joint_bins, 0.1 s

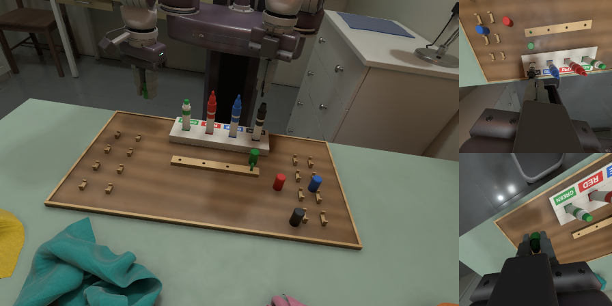R joints -1 17 30 112 -1 21 -163, 375 -186 131, -1 0 -100, 28 96 0, 21. L joints -16 5 33 106 0 36 0, 375 99 200, 0 0 -100, -26 -96 0, 6. Torso joints 717. Base. Camera 941 51 465, -75 -1 -66, -12 99 12

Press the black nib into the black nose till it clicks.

128 128 128 128 128 128 128 1 129 130 130 128 128 124 127 0 128 128 128 128
